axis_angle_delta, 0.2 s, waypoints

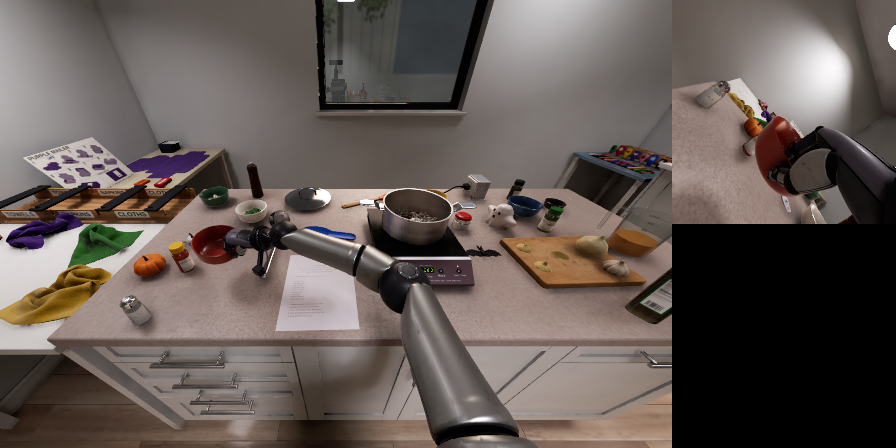R 668 99 1032, 34 40 -85, 47 72 52, 0, tips 13 33 104, 18 43 106, 3 42 103, -9 42 101. Base. Head -19 35. Camera 135 -29 1466, 77 -26 -58, -32 -95 0

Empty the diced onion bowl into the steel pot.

position: 0.3 2.3 -4.8; rotation: -0.24 -0.23 0.94 3.2; gripper: 0.0; thumb: -0.1 3.9 -2.7; index: -0.4 -2.6 -1.5; middle: 0.1 -0.2 0.0; ring: 0.0 -0.5 -0.3
base: 0.0 0.0 0.0
